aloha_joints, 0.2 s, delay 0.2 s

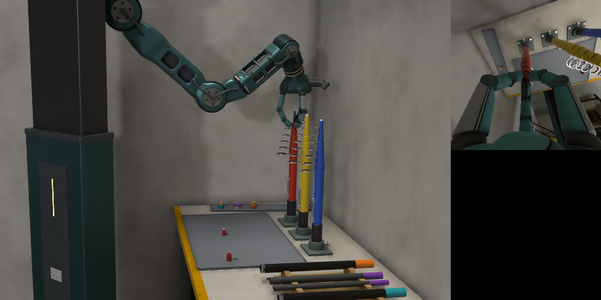R joints 44 41 90 28 -99 146, 487 -329 327, 0 0 -100, -100 -3 0, 14, tips 0 -15 152, 13 8 152, -13 8 152. Torso joints 734. Base. Camera -1062 -1232 548, 79 59 -17, 61 -80 1
[0.776, 0.715, 1.567, 0.485, -1.735, 2.556, 0.09, 0.000, -0.015, 0.152, 0.013, 0.008, 0.152, -0.013, 0.008, 0.152, 0.734, 0.000, 0.000, 0.000]

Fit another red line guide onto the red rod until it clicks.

[0.776, 0.734, 1.579, 0.487, -1.762, 2.571, 0.14, 0.000, -0.019, 0.152, 0.017, 0.010, 0.152, -0.017, 0.010, 0.152, 0.734, 0.000, 0.000, 0.000]
